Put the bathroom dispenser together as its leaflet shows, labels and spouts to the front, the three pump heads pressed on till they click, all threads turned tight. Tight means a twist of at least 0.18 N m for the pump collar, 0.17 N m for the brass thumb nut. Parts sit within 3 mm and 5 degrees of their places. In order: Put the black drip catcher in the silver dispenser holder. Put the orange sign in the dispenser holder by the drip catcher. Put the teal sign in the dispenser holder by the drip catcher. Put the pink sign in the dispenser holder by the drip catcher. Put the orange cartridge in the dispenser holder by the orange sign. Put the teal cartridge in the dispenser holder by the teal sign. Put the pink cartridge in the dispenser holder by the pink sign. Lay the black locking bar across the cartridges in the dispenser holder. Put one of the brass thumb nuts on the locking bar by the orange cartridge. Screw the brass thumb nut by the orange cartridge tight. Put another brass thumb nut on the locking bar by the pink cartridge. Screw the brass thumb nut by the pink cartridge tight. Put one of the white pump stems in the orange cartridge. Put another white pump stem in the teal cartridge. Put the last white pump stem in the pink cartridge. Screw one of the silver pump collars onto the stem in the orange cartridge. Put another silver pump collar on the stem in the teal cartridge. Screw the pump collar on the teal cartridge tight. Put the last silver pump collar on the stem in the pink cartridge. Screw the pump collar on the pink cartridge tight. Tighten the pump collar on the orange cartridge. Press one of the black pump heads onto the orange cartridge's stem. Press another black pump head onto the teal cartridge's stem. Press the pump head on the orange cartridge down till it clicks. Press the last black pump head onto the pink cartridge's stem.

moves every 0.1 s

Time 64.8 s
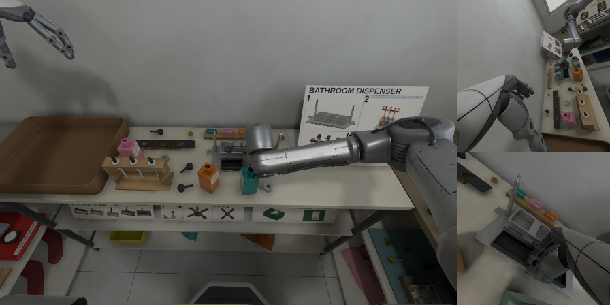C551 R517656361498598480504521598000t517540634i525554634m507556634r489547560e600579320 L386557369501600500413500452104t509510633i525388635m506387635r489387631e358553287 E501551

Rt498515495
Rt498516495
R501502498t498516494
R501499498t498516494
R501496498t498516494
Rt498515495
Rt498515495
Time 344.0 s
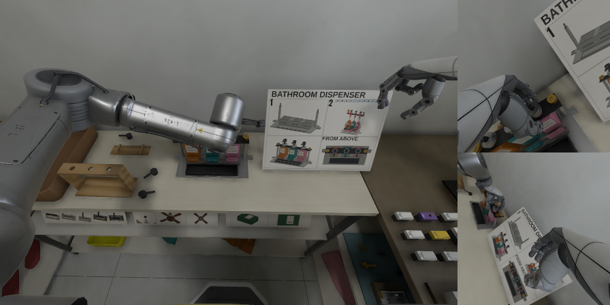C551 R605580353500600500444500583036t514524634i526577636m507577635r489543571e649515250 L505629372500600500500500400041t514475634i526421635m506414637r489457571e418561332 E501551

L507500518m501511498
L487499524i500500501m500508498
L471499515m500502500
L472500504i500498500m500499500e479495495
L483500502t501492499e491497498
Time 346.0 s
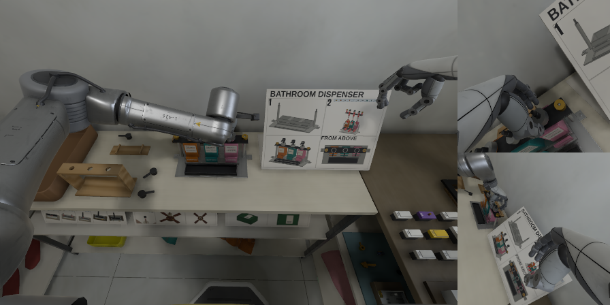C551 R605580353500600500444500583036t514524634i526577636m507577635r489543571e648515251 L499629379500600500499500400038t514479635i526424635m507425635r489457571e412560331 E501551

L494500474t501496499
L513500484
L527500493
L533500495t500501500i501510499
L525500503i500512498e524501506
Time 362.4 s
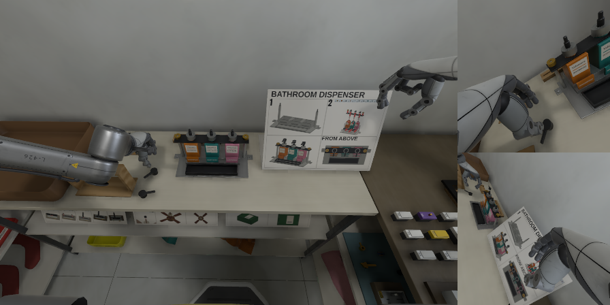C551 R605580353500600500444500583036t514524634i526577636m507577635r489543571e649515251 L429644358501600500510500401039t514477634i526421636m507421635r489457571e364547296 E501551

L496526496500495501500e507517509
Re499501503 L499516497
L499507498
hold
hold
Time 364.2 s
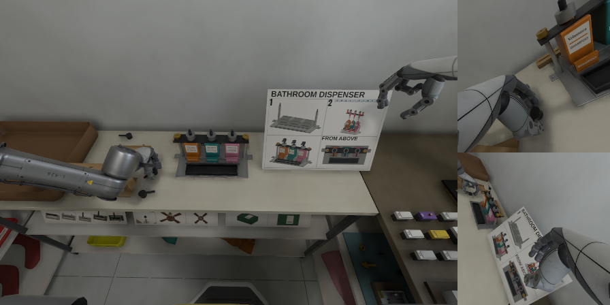C551 R605580353500600500444500583036t514524634i526577636m507577635r489543571e649515251 L427659357500600500515500401039t514477634i526421636m507421635r489457571e366557299 E501551

hold
hold
Lt500499500i500502500m500502500
Lt501495500i500506500m500505500
Lm500505500
Lt501496500i500506500m500505500
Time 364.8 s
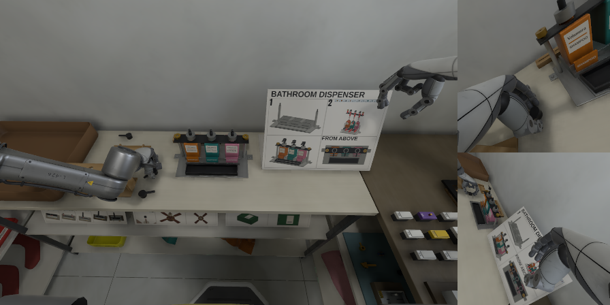C551 R605580353500600500444500583036t514524634i526577636m507577635r489543571e649515251 L427659357500600500515500401030t515472634i526427636m507426635r489457571e366557299 E501551

Lt501497500i500506500m500505500
Lt500497500i500506500m500505500
Lt501497500i500506500m500505500
Lt501497501i500506500m500505500
Lt501496500i500507499m500505500
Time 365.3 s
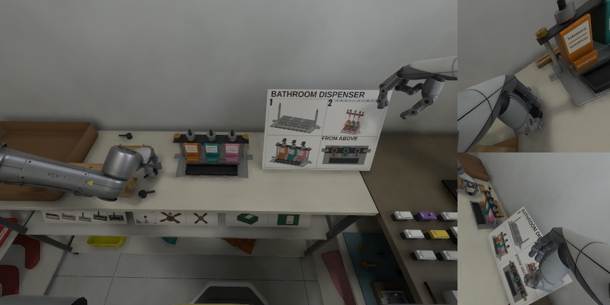C551 R605580353500600500444500583036t514524634i526577636m507577635r489543571e649515251 L427659357500600500515500401019t515469635i526435636m507434636r489457571e366557299 E501551

Lt500501500i500502499m500506500
Lt501492497i499504498m500503498r500500499
Lt502483496i498507498m500505497r500500497
Lt502477493i498510497m499507496r500500497
Lt502479494m499508496r500500497
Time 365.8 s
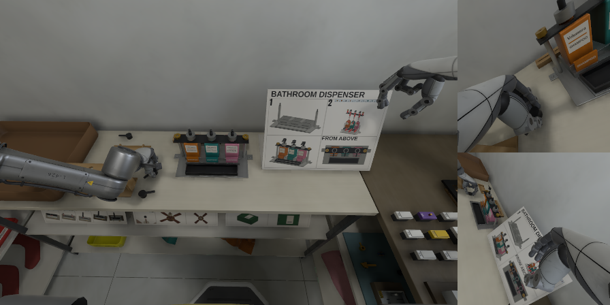C551 R605580353500600500444500583036t514524634i526577636m507577635r489543571e649515251 L427659357500600500514500401016t516467634i526436636m507435635r489456568e366557299 E501551

Lt502480494i498511497m499510496r500500497
Lt502480494i498511496r500500497
Lt502480493m500509496r500500497
L500498499t502480493r500499497
L500493499500499500500t502480493r500499497
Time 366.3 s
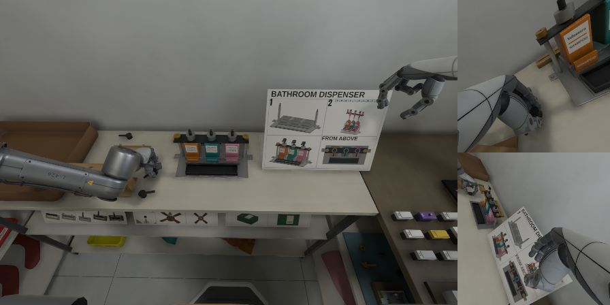C551 R605580353500600500444500583036t514524634i526577636m507577635r489543571e649515251 L428659357500600500514500401015t516467634i526437636m507435635r489456564e366557299 E501551

L500485500500497500500t501480494r500499497
L502475501500492500500t501480494
L505466502501487499500t501480494r499499499e505482508
L511459505501481499500t501479493r499498499
L517455508501476500500t501479493
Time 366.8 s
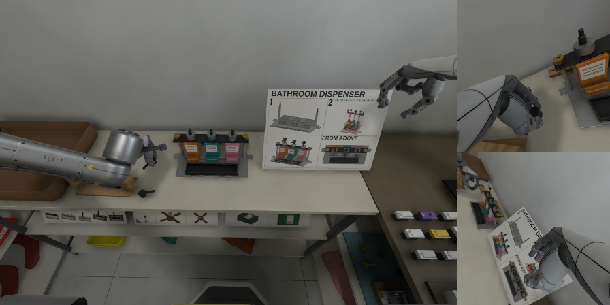C551 R605580353500600500444500583036t514524634i526577636m507577635r489543571e649515251 L431642359501600502537501407015t516468634i526437635m507435635r489454560e367549301 E501551

L525457513501474500500t501479494
L532462516501474501500t501479494
L536466518501477501500t501479494e544490539
Re499496504 L539468519501481501500t501479493e546488536
L539468520501487501500t501479493i498510497
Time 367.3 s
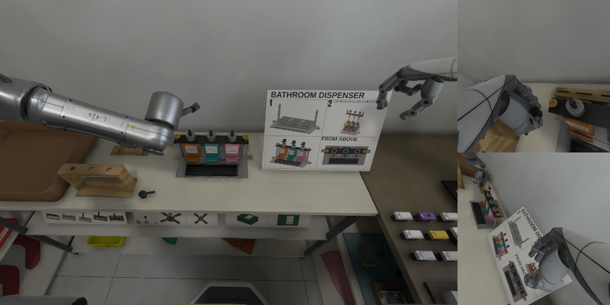C551 R605581353500600499444500583036t514524634i526577636m507577635r489543571e648514251 L448624369500600504571503430015t516468634i526437635m507435635r489453560e385544318 E501551

L538471519500492501500t501479493
L535477518500494500500t501480493
L530487515500496500500t501480493
L521498510501497500500t501480493e526500512
L511506506501498500500t501480494e516504507
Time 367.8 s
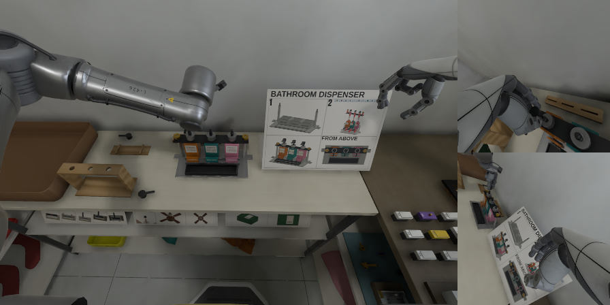C551 R605580353500600500444500583036t514524634i526577636m507577635r489543571e648514251 L463616377499600504577503436015t516467634i526436636m507435635r489453560e403541328 E501551

Re500501503 L504506502t501480494i498511496
Lt501480494
Lt501480493
L498501498t501480493
Lt501480493
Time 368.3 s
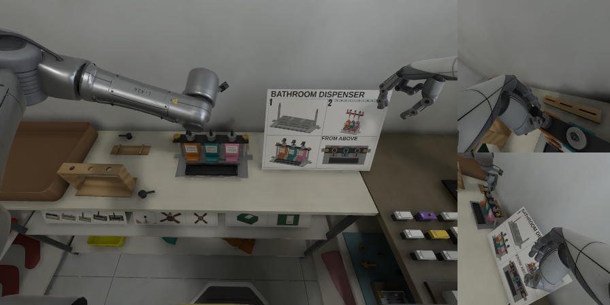C551 R605580353500600500444500583036t514524634i526577636m507577635r489543571e648515251 L464618377499600504578503437015t516467634i526437636m507435635r488453560e405542329 E501551

L499499499500499500500t501480493
L498500499t501480494
L497501498t500480494
Lt500480494
L498501498t500480493
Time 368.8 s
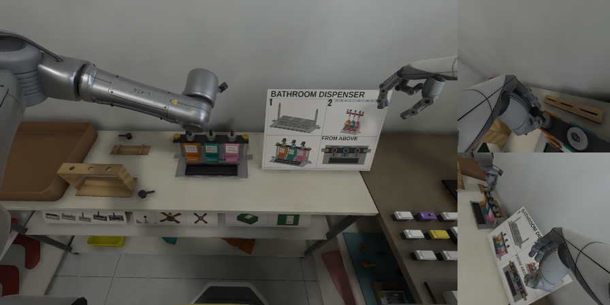C551 R605580353500600500444500583036t514524634i526577636m507577635r489543571e648515251 L464619377499600504578503438015t516467634i526437636m507435635r488453560e405542329 E501551

Lt500480493
L499501499t500480493
Lt500480494
Lt500480494
Lt500480494
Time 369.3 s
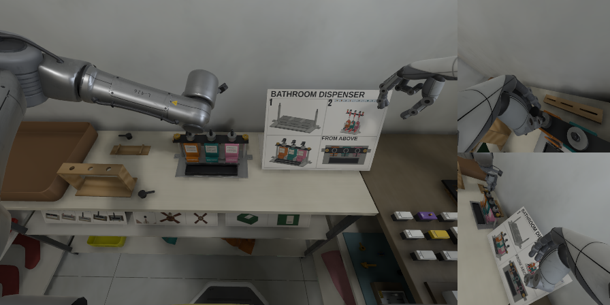C551 R605580353500600500444500583036t514524634i526577636m507577635r489543571e648515251 L464619377499600504578503438015t516467634i526437636m507435635r489453560e404543329 E501551

Lt500480493
Lt500480493
L498499498t500480493
Lt500480494
Lt500480494
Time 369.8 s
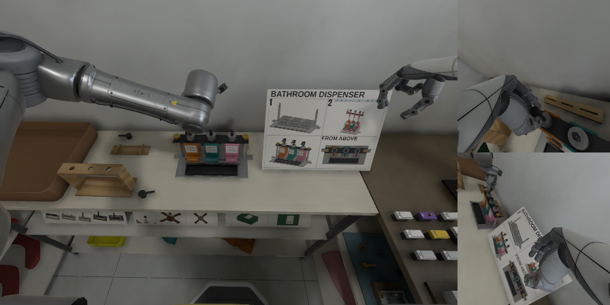C551 R605580353500600500444500583036t514524634i526577636m507577635r489543571e648515251 L464619377499600504578503438015t516467634i526437636m507435635r488453560e404543329 E501551

Lt500480494
Lt500480493
Lt501476492i497512496m499511496
L500500499t502470489i497515494m499513494
L500501499t502470488m499514493
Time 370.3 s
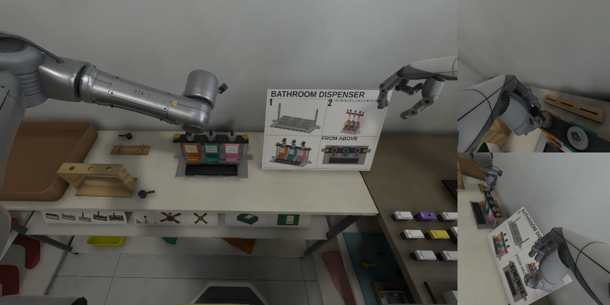C551 R605580353500600500444500583036t514524634i526577636m507577635r489543571e648515251 L464619377499600504578503438015t516467634i526437636m506435635r489453560e404543329 E501551

L500500499t502469488i497517493m500515493
Lt502469488
L499500499t502469488i496516494
L498502499t502469488
L499504499t502469487
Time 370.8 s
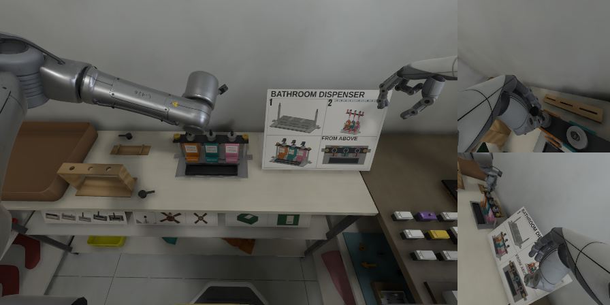C551 R605580353500600500444500583036t514524634i526577636m507577635r489543571e648515251 L464620377499600504578503438014t516467634i527438636m507435635r489453560e405543329 E501551

L499505499t502469488
L499506499t502469488
L499507499t502469488
L499508499t502469488
L499510499t502469488
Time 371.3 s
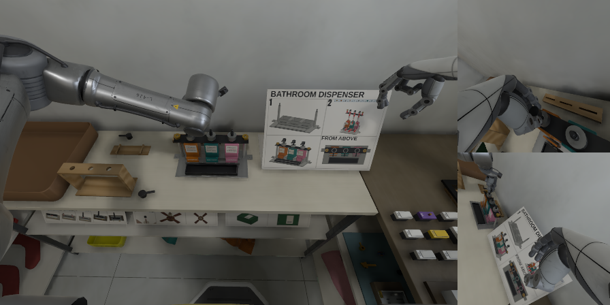C551 R605580353500600500444500583036t514524634i526577636m507577635r489543571e648515252 L464622378499600505578504438014t516467634i526438635m507435635r489453560e405545330 E501551

L499511498t502469488
L499512498t502469488
L499510498t502469488i496514494
L499510498t502469488
Lt503469488i497514494
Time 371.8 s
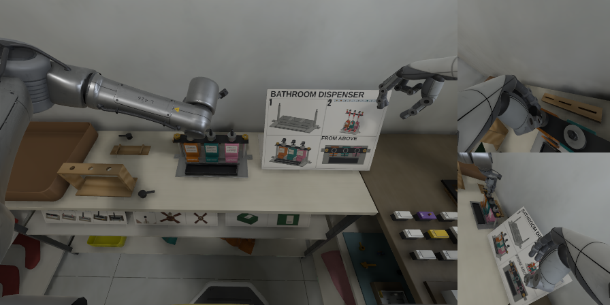C551 R605580353500600500444500583036t514524634i526577636m507577635r489543571e648515252 L464624378499600505578504438013t516467634i525439635m507436635r489453560e405546330 E501551

L498507497t503469488
L498504497t503469487
L498501497t503469488
L499499497t503469487
L499499498t503469488
